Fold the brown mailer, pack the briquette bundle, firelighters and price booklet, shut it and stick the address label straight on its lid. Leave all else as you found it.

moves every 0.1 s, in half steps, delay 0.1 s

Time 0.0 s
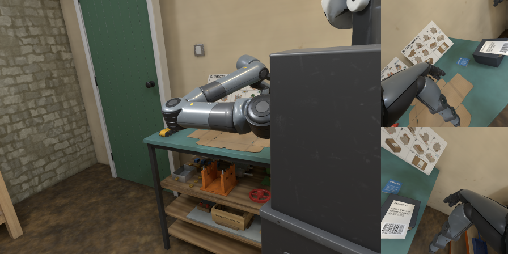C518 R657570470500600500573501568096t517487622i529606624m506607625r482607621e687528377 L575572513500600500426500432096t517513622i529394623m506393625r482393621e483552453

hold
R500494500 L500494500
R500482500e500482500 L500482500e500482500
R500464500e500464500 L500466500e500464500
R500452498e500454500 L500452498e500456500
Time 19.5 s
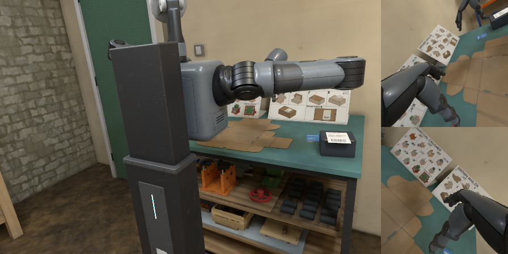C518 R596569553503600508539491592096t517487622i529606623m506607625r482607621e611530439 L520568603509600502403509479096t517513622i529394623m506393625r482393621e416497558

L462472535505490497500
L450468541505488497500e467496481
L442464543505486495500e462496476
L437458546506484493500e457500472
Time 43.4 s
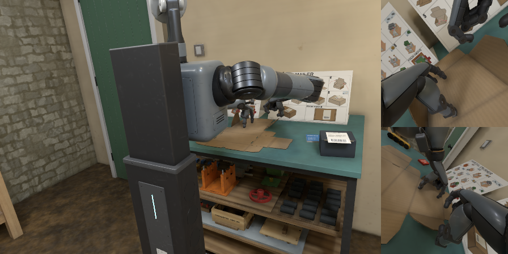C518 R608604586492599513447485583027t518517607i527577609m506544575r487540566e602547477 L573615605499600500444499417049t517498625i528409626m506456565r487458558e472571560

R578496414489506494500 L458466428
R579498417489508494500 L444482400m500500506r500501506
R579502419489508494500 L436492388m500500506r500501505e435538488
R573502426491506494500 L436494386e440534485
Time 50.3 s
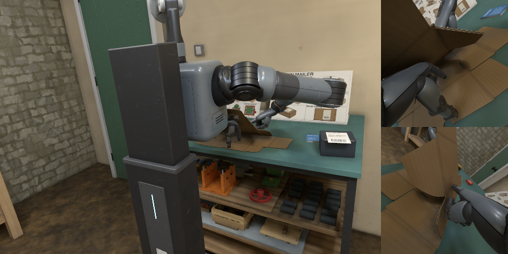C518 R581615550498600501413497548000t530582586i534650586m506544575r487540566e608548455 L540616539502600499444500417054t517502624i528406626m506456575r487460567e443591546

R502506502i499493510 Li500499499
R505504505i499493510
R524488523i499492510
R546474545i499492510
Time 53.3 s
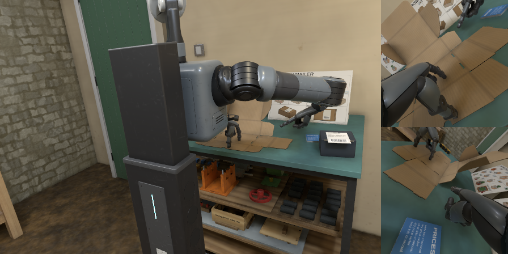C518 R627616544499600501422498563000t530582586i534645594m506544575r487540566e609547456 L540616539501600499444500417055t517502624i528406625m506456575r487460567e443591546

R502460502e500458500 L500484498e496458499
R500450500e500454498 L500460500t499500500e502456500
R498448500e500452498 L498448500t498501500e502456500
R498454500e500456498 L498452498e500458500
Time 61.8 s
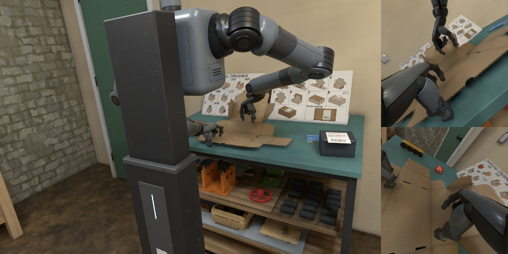C518 R565600565500600499453501589034t517511624i527580625m506544575r487540566e602524463 L520616547530590532440544433028t517484607i527422609m506456575r487460567e415547545

R485566476500464500500
R492560490500474500500
R497538495500486500500 Lt501501500
hold
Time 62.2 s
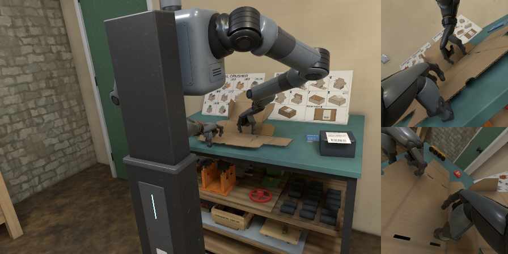C518 R562614560501600499434501575034t517511624i527580625m506544575r487540566e600525466 L520616547530590532440544433029t517485608i527422609m506456575r487460567e415547544

hold
hold
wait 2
L500502500
R500500500
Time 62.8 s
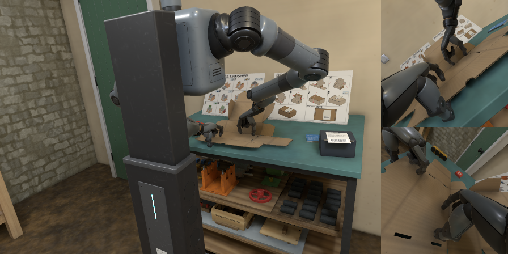C518 R562614560501600499433501574034t517511624i527580625m506544575r487540566e600525467 L520616547530590532440544433029t518485608i527422609m506456575r487460567e415547544

Lt499500500
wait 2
R500508500
R500524500
R500532500
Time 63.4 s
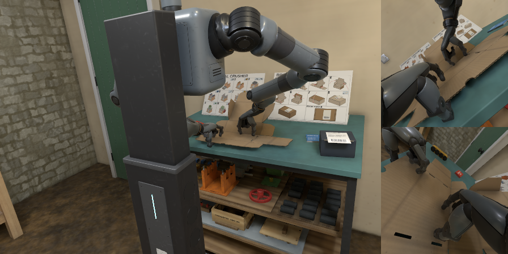C518 R562615560501600499433501574034t517511624i527580625m506544575r487540566e600526467 L520616547530590532440544433029t517485608i527422609m506456575r487460567e415547544

R500534498 L500500502
R503538497t499503500i500502500
R505538497
R505540495t499506500i501504501
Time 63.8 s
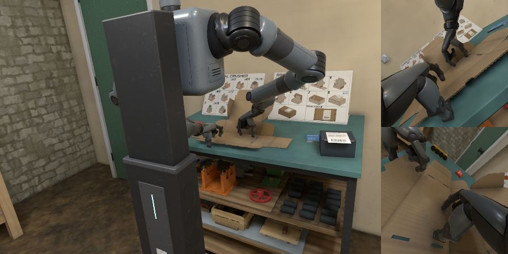C518 R561616560501600500433500574036t517508624i526578624m506544575r487540566e598527468 L520616547530590533440545433030t517485609i527422609m506456575r487460567e415547544

hold
Rt499508500i501506501 Lt500500499
R505540495498500500500t498509500
R505540495i500507501
Rt498510500
Ri501508502 L505496507495500503500t500499498
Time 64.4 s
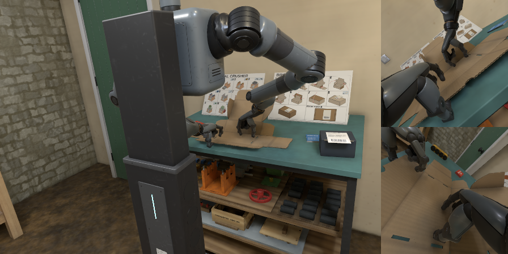C518 R561617560500600500433500575036t517508623i526578624m506544575r487540566e598527468 L520616547530589533440545434030t517485608i527422609m506456575r487460567e415547544

Rt498511500 L508484510490500508500
Ri501508501 L513474517485500513500
Rt498511500i501509501 L519466527482500517500
R503538497i501510500 L523468536484500515500e511478533
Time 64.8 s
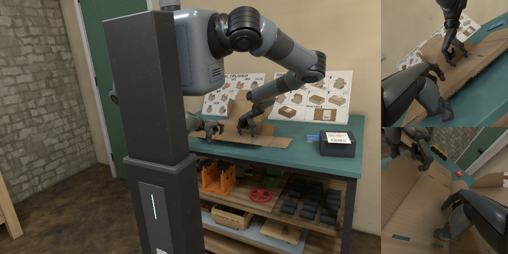C518 R562616560500600500433500575033t517512624i526578625m506544575r487540566e598527468 L521612548524593526437536431029t517485608i527422609m506456575r487460567e415545546

Rt499508499 L528472541487500512500t500500499
R503538497i501510500 L530478543490500510500
Rt499506499 L529482545492500507500
L531490547t501500499
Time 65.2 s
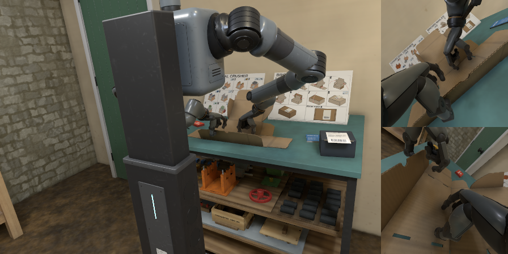C518 R562616560500600500433500575031t517514623i527580625m506544575r487540566e598527468 L525606555517597518435525428029t517485608i527422609m506456575r487460567e418542552

Ri501509500 L531498547502500498500
Rt499505500 L531506547505500495500e520500510
Rt499504500i501510500 L530516543505500495500e521504507
L524522540505500495500e518508500
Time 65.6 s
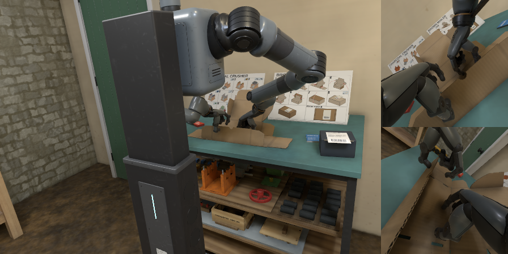C518 R562616560500600500433500575031t517514623i527580625m506544575r487540566e598527468 L531605563519596520435527429029t518485608i527422609m506456575r487460567e422541555

Rt499503501 L520526533e516508499
Ri501510501 L516528528t499500499
L512526521
Rt498502501 L508522518
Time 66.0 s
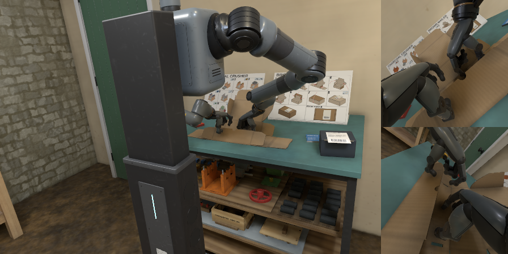C518 R562616560500600500433500575031t517514624i527580625m506544575r487540566e598527468 L534609568521595521435530430029t518485608i527422609m506456575r487460567e425542555

Rt498501500
hold
R500540498t499500500i501510500
Rt499500500
R502540498t499499500 L495506503500498502500
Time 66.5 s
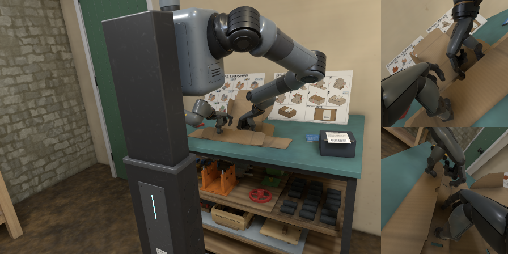C518 R562616560500600500434500575031t516514624i527580625m506544575r487540566e598527468 L535609568520596521435529430029t517484607i527422609m506456575r487460567e426542555

L479486481495498505500
Rt499499500 L466482458490500508500t500501500e471486500
Rt499499500i501512500 L457492444487500512500e472488498
L461488453488502510500e471486500
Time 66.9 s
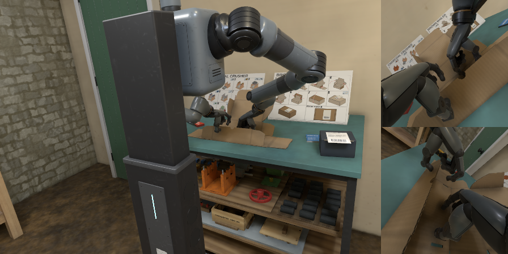C518 R562616560500600500433500574032t517513624i526579625m506544575r487540566e598527468 L531606562517597518435525428028t517484607i527422609m506456575r487460567e422541555

R503538497 L471466475489506506500e467470509
L474444507487514503500
Rt499498500i501513499 L471434533483520503500
L455436558479530504500
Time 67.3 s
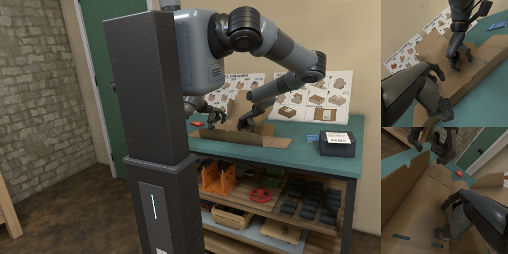C518 R562616560500600500433500574032t517513623i526579625m506544575r487540566e598527468 L523598555513599509430516430029t517485608i527422609m506456575r487460567e415534557

L438444581476538505500
L447456575481532504500
Ri501508500 L474478544489516502500
Rt499499501i501508501
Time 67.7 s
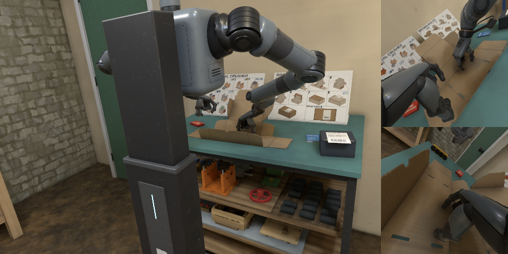C518 R561617561500600500433500574035t517512623i527583624m506544575r487540566e598527468 L511585567511599492415505447029t517485608i527422609m506456575r487460567e402507562

L505504507
Ri501507501
Rt500503500i500498500 Lt500501501i500499502
Rt500506500i499493500m500500497r500500497 Lt500504507i501493509
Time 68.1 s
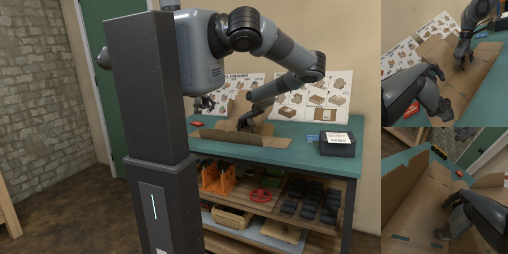C518 R561616561500600500433500574035t517512624i527583625m506544575r487540566e598527468 L510584568511599490414504448029t517485608i527422609m506456575r487460567e401504562

Lt499513514i501483515
Rm500500497r500500497 Lt500523513i502479512
Rt500508500m500500497r500500497 Lt500523507i501484506
hold
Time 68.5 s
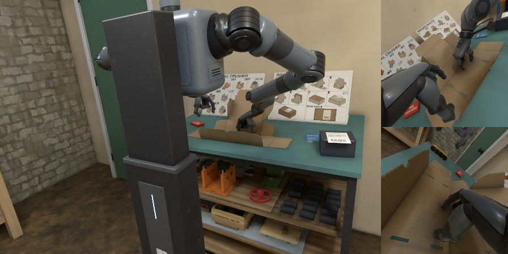C518 R561616561500600500433500574036t517511624i527581625m506544572r487540564e598527468 L510584568511599490415504448051t516498621i528405624m506456575r487460567e401504562

Rm500500497r500500497 Li500496499
hold
Rm500500497r500501498
Lt500501500
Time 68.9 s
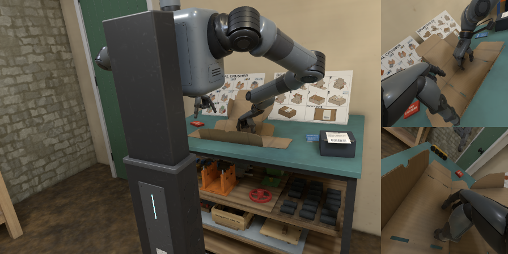C518 R561616561500600500433500575036t517511624i527581625m506544569r487540560e598527468 L510584568511599490415504448070t517512622i529396624m506456575r487460567e401504562

L505504505498500500500i500499500
L509506508496500499500
Rt500507500m500500499 L513506515492498498500e500514498
L516508520489494496500e499526494
